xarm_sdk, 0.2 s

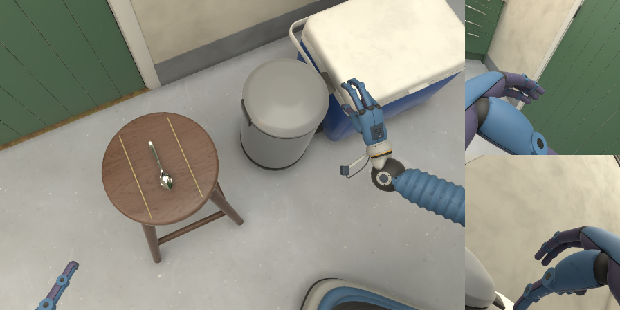R 390 -643 415, 60 -70 -38, 24 -29 93, 68, tips 15 0 143, 24 82 142, 6 83 142, -9 31 70. L 825 8 733, 40 -87 -29, -91 -40 -3, 116, tips 15 27 139, 23 -111 142, 6 -111 142, -11 -111 137. Camera 512 -94 1395, 11 -28 -95, -94 -35 0
right.set_servo_cartesian([390.3, -642.6, 414.8, 112.3, -0.1, 40.3])
right.set_gripper_position(495)
right.move_thumb(14.9, 0.2, 142.7)
right.move_index(23.7, 82.5, 142.0)
right.move_middle(5.9, 83.3, 141.9)
right.move_ring(-8.8, 31.4, 70.4)
left.set_servo_cartesian([824.6, 7.8, 733.5, -174.3, -73.3, -71.6])
left.set_gripper_position(850)
left.move_thumb(15.1, 26.8, 138.8)
left.move_index(23.1, -110.9, 142.2)
left.move_middle(6.0, -110.8, 142.1)
left.move_ring(-10.6, -111.5, 137.5)

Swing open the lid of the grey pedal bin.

right.set_servo_cartesian([394.7, -647.8, 405.0, 112.3, -0.1, 40.3])
right.move_thumb(14.9, -0.2, 142.5)
right.move_index(23.6, 82.7, 142.0)
right.move_middle(5.9, 83.4, 141.9)
right.move_ring(-8.8, 31.3, 69.9)
left.set_servo_cartesian([824.6, 8.0, 733.5, -174.2, -73.4, -71.7])
